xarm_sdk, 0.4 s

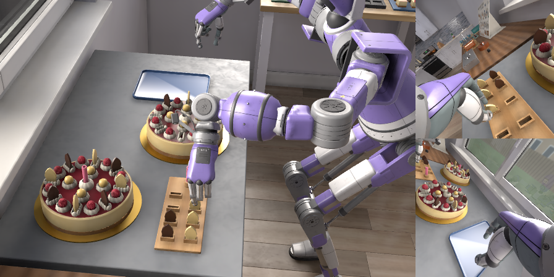R 477 -172 972, 0 0 -100, 94 34 0, 25, tips 15 19 125, 15 75 126, 6 43 74, -10 40 66. L 568 442 860, 0 0 -100, -19 -98 0, 7, tips 15 -30 125, 16 -62 126, 6 -43 74, -10 -40 66. Base. Camera 678 1414 1756, -11 -80 -59, -99 10 4
right.set_servo_cartesian([477.3, -172.4, 972.3, -180.0, 0.1, 109.9])
right.set_gripper_position(221)
right.move_thumb(15.1, 18.9, 124.7)
right.move_index(14.9, 74.5, 125.6)
right.move_middle(6.5, 43.2, 74.3)
right.move_ring(-10.2, 40.3, 65.7)
left.set_servo_cartesian([568.0, 441.7, 859.8, 179.9, 0.3, -10.7])
left.set_gripper_position(64)
left.move_thumb(15.5, -30.5, 124.5)
left.move_index(15.5, -62.2, 125.8)
left.move_middle(6.1, -43.3, 74.3)
left.move_ring(-9.9, -40.4, 66.2)
base.move(0.0, 0.0, 0.0)

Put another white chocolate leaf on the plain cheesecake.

right.set_servo_cartesian([477.2, -172.6, 972.3, -180.0, 0.1, 109.9])
right.set_gripper_position(218)
right.move_thumb(15.2, 18.9, 124.7)
right.move_index(14.8, 74.5, 125.6)
right.move_middle(6.5, 43.4, 73.8)
right.move_ring(-10.2, 40.3, 65.8)
left.set_servo_cartesian([568.1, 442.2, 849.3, 179.9, 0.2, -10.7])
left.set_gripper_position(2)
left.move_thumb(15.0, -38.4, 124.6)
left.move_index(16.8, -51.6, 126.0)
left.move_middle(6.1, -43.4, 74.5)
left.move_ring(-9.9, -40.5, 65.6)
